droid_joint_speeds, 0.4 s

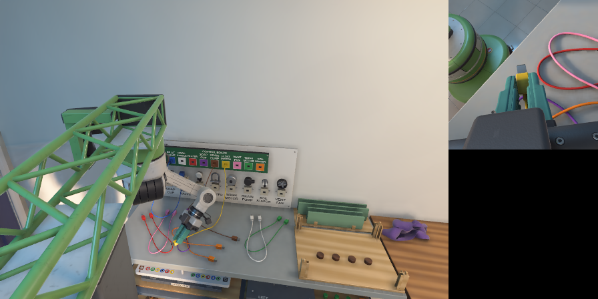R joints -23 77 127 101 -92 -97 150, 555 -47 70, -43 57 -70, 80 60 1, 15. Torso joints 536. Base. Camera -387 -212 930, 91 -4 -42, -4 -100 0

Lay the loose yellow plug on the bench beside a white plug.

[0.52, 0.13, -0.28, 0.06, -0.05, -0.09, -0.65, 1.00, 0.005, 0.000, 0.000, 0.000]
